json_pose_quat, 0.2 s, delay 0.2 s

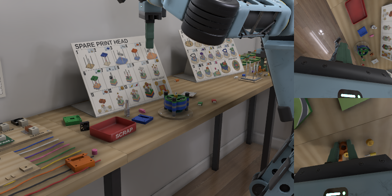R 155 -810 12, 0 0 -100, -93 37 0, 23. L 402 368 300, 0 0 -100, 56 -83 0, 0. Base. Camera 23 1215 429, 40 -87 -30, -91 -42 0
{"right": {"position": [0.155, -0.810, 0.012], "rotation": [0.001, 0.563, -0.827, 0.001], "gripper": 0.023}, "left": {"position": [0.402, 0.368, 0.300], "rotation": [0.002, 0.955, 0.296, 0.002], "gripper": 0.000}, "base": [0.000, 0.000, 0.000]}

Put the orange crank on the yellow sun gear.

{"right": {"position": [0.155, -0.812, 0.040], "rotation": [0.001, 0.564, -0.826, 0.003], "gripper": 0.000}, "left": {"position": [0.402, 0.367, 0.301]}}
